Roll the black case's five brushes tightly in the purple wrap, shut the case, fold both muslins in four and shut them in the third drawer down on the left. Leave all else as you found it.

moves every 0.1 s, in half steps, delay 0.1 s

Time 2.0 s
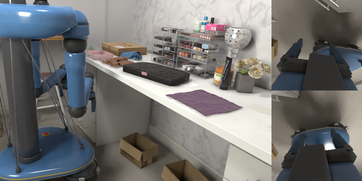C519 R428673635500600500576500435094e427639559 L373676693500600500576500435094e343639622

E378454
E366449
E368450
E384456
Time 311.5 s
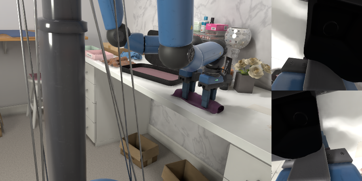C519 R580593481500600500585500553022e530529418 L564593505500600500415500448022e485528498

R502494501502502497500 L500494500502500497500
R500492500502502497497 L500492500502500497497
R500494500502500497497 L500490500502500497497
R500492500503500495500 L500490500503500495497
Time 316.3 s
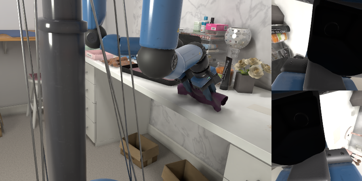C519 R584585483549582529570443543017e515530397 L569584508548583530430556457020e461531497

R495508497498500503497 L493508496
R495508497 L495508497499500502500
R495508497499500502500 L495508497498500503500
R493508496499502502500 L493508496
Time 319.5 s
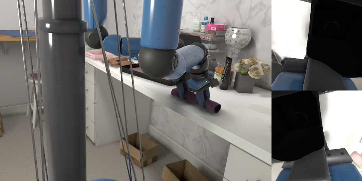C519 R576591478532593520579462548017e516530399 L561591503532593519421537452020e463531497

R500502500497500505500 L498502499497500505500
R498504499493500512500 L498504499493500512500
R497504498492502514500 L498504499492500514500
R497504498492502514500 L497504498492500514500
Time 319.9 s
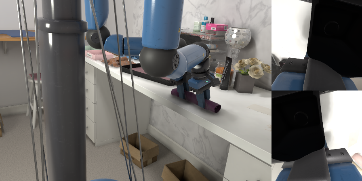C519 R576591478527595517581468550017e517531401 L561591503526595516419531451020e465531497

R497506498491500515500 L495506497492500514500
R497508498491500515500 L495508497492500514500
R495508497489500514500 L497508498492500514500
R495508497490502513500 L497506498492500514500
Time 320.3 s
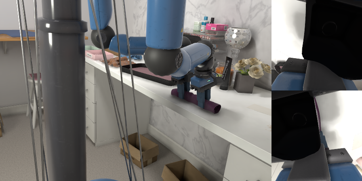C519 R575592478517598511584480551018e520531405 L560592502517598511416520449020e470530497

R498508499495502509500 L497506498495500509500
R499506497
hold
hold
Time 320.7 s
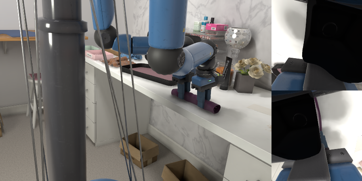C519 R575592478512599507585486551019e522530408 L560593502512599508416514448020e473530497

hold
R500508500499500502510 L500504500499500502503
R498508499498500503503 L500506500498500503500
R499510497498500503500
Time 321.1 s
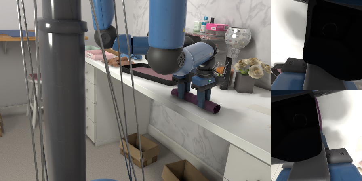C519 R575592478512599507585486552019e522530408 L560593502512599507415514448020e473530497

R499510497498500503505 L497506501498500503506
hold
R498500499500500500507 L500500500500500500504
hold
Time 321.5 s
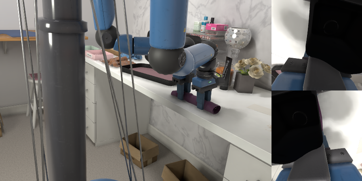C519 R575594477510599506585488552023e522530409 L559594502510599506415512448030e474530497

R500500500
hold
hold
hold
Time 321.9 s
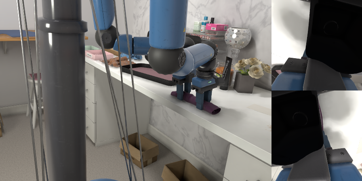C519 R575594477510599506585488552030e522530409 L559594502510599506415512448030e474530497

hold
hold
hold
hold
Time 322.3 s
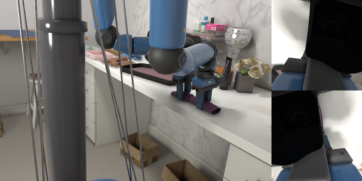C519 R575594477510599506585488552030e522530409 L559594502510599506415512448030e474530497

hold
hold
hold
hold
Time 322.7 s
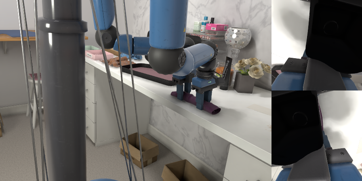C519 R575594477510599506585488552030e522530409 L559594502510599506415512448030e474530497

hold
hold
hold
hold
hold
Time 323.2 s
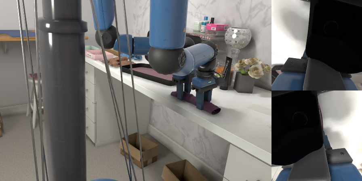C519 R575594477510599506585488552030e522530409 L559594502510599506415512448030e474530497

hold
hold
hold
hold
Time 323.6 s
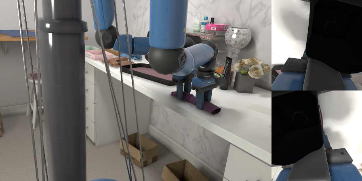C519 R575594477510599506585488552030e522530409 L559594502510599506415512448030e474530497

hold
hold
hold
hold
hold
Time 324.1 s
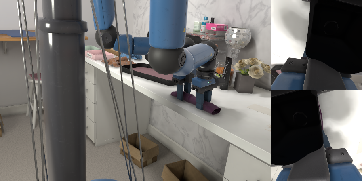C519 R575594477510599506585488552030e522530409 L559594502510599506415512448030e474530497

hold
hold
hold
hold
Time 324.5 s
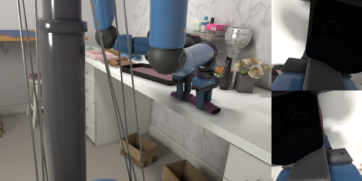C519 R575594477510599506585488552030e522530409 L559594502510599506415512448030e474530497

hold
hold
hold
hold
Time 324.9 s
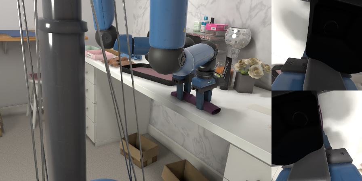C519 R575594477510599506585488552030e522530409 L559594502510599506415512448030e474530497

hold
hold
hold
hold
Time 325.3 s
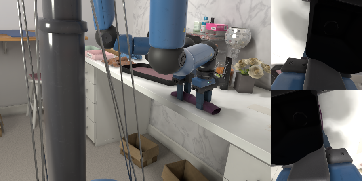C519 R575594477510599506585488552030e522530409 L559594502510599506415512448030e474530497

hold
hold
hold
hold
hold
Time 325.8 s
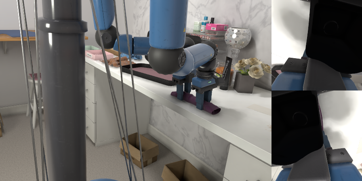C519 R575594477510599506585488552030e522530409 L559594502510599506415512448030e474530497

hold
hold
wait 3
R500500500499500502504 L500498500500500500504
R498498499498500503500 L500498500498500503500
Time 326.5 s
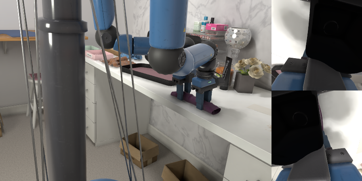C519 R575594477510599506585488552030e522530409 L559594502510599506415512448030e474530497

R498498499497500505508 L500498500496500507508
hold
R500500500499500502500 L500500500
hold
